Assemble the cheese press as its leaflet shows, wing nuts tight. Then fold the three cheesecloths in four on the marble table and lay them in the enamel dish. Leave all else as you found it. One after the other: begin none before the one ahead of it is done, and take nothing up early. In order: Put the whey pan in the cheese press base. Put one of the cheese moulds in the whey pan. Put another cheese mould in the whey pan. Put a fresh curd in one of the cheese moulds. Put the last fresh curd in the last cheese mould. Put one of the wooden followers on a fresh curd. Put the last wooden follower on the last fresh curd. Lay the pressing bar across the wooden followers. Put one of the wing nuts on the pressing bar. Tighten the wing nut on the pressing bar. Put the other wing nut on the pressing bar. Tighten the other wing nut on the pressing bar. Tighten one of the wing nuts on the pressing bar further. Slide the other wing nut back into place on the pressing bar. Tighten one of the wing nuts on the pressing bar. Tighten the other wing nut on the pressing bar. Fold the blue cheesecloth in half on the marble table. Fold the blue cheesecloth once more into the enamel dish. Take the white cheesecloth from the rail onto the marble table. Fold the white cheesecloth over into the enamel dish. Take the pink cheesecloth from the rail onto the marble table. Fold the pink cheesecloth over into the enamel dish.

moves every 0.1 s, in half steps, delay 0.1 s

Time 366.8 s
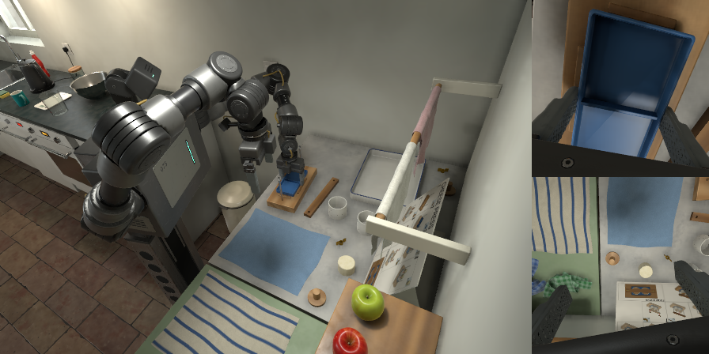C541 R480635409500600500530500595110e431570369 L498743515500600500588500453082e493645568

L498506499
hold
hold
L500502500
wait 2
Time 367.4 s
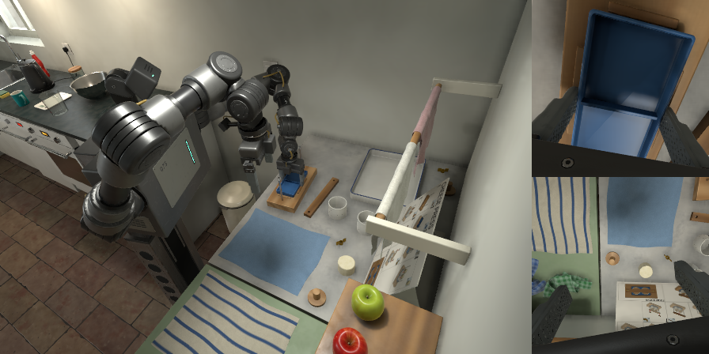C541 R480635409500600500530500595110e431570369 L497744515500600500588500453082e493646568

L500504500500500500514
hold
hold
L500504500
hold
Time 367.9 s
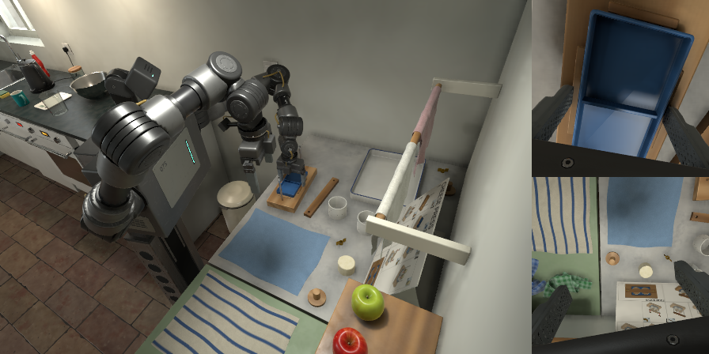C541 R480635408500600500530500595110e431570369 L497744515500600500588500453096e493646568

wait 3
L500496500
L500488500
L500470500
L500454500500500500503e497464501
L501436498e496454503
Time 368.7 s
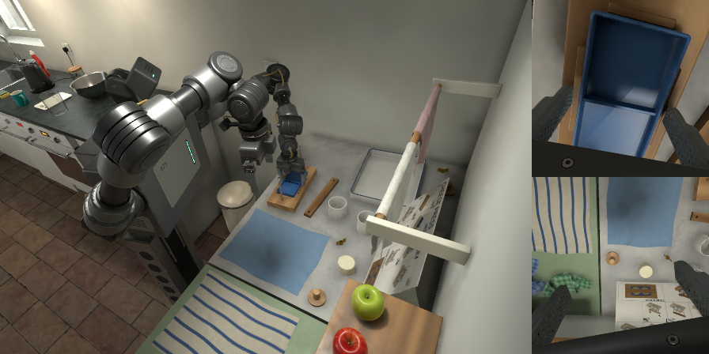C541 R480635409500600500530500595110e431570369 L497740515500600500588500453096e493642569

L499426497500500500506
L500416500
L499412502500500500504e487430502
L500410500e486422501
